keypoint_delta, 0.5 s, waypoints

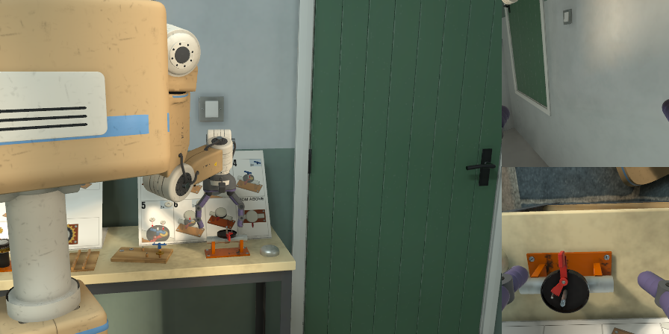R -84 442 1306, 1 100 1, -99 1 -11, 94, tips 0 -58 147, 0 53 147. L -785 -64 966, 60 7 80, -80 4 60, 126, tips 0 75 146, 0 -74 147. Base. Camera 553, 0 21 98, 100 -1 0

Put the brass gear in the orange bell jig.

R446499497461501470535499529t500514497i500476484 L500500500499500499499500499 B500500500
